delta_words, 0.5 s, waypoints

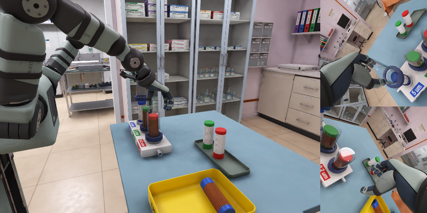R -9 216 641, 0 100 0, 83 0 55, 53, tips 13 6 105, 18 72 105, 3 72 105, -10 73 102. L -98 162 937, 0 100 0, -98 0 -20, 47, tips 12 -10 104, 17 -70 105, 4 -70 105, -10 -64 102. Base. Camera 438, 0 31 95, 100 1 0

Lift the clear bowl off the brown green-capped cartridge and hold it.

R right 0 open 1t500500500i500500500m500500500r500500500 L down 16 near 2 tipaway 0 close 14t502472494i500518497m500511498r500500500 B500500500
